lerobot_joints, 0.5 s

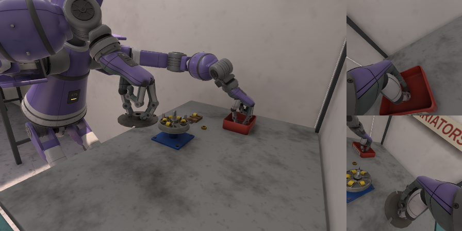R joints 135 50 -84 108 -102 73 -139, 562 -135 160, 0 0 -100, 94 34 0, 20, tips 15 28 124, 24 64 125, 6 64 125, -10 44 55. L joints 115 45 -81 72 57 -66 49, 699 305 25, 0 0 -100, -96 -29 0, 8, tips 15 -30 125, 15 -62 126, 7 -45 63, -10 -43 56. Torso joints 327. Base. Camera 863 -443 327, -51 78 -37, 83 56 4
{"right_j1.pos": 135.1, "right_j2.pos": 49.7, "right_j3.pos": -84.3, "right_j4.pos": 107.6, "right_j5.pos": -101.5, "right_j6.pos": 73.0, "right_j7.pos": -139.0, "right_grip.pos": 21, "right_thumb_x.pos": 14.9, "right_thumb_y.pos": 28.5, "right_thumb_z.pos": 124.4, "right_index_x.pos": 23.8, "right_index_y.pos": 63.8, "right_index_z.pos": 125.4, "right_middle_x.pos": 6.2, "right_middle_y.pos": 63.6, "right_middle_z.pos": 125.0, "right_ring_x.pos": -10.2, "right_ring_y.pos": 43.6, "right_ring_z.pos": 55.5, "left_j1.pos": 115.4, "left_j2.pos": 44.8, "left_j3.pos": -80.8, "left_j4.pos": 71.8, "left_j5.pos": 56.7, "left_j6.pos": -65.5, "left_j7.pos": 48.6, "left_grip.pos": 9, "left_thumb_x.pos": 14.9, "left_thumb_y.pos": -30.3, "left_thumb_z.pos": 124.6, "left_index_x.pos": 15.2, "left_index_y.pos": -62.3, "left_index_z.pos": 126.1, "left_middle_x.pos": 6.6, "left_middle_y.pos": -45.1, "left_middle_z.pos": 63.0, "left_ring_x.pos": -9.9, "left_ring_y.pos": -42.7, "left_ring_z.pos": 55.9, "t1.pos": 327.0, "forward.pos": 0.0, "left.pos": 0.0, "turn_left.pos": 0.0}

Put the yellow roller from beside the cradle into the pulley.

{"right_j1.pos": 135.1, "right_j2.pos": 49.7, "right_j3.pos": -84.2, "right_j4.pos": 107.6, "right_j5.pos": -101.5, "right_j6.pos": 73.1, "right_j7.pos": -139.0, "right_grip.pos": 6, "right_thumb_x.pos": 17.0, "right_thumb_y.pos": 49.0, "right_thumb_z.pos": 117.9, "right_index_x.pos": 21.9, "right_index_y.pos": 52.6, "right_index_z.pos": 121.8, "right_middle_x.pos": 6.0, "right_middle_y.pos": 54.3, "right_middle_z.pos": 121.4, "right_ring_x.pos": -10.2, "right_ring_y.pos": 43.7, "right_ring_z.pos": 55.5, "left_j1.pos": 118.0, "left_j2.pos": 45.0, "left_j3.pos": -79.4, "left_j4.pos": 72.4, "left_j5.pos": 58.0, "left_j6.pos": -69.0, "left_j7.pos": 47.1, "left_grip.pos": 13, "left_thumb_x.pos": 14.9, "left_thumb_y.pos": -27.2, "left_thumb_z.pos": 124.7, "left_index_x.pos": 14.9, "left_index_y.pos": -66.3, "left_index_z.pos": 126.0, "left_middle_x.pos": 5.7, "left_middle_y.pos": -43.5, "left_middle_z.pos": 73.6, "left_ring_x.pos": -9.8, "left_ring_y.pos": -40.3, "left_ring_z.pos": 64.9, "t1.pos": 327.1, "forward.pos": 0.0, "left.pos": -0.1, "turn_left.pos": 0.0}
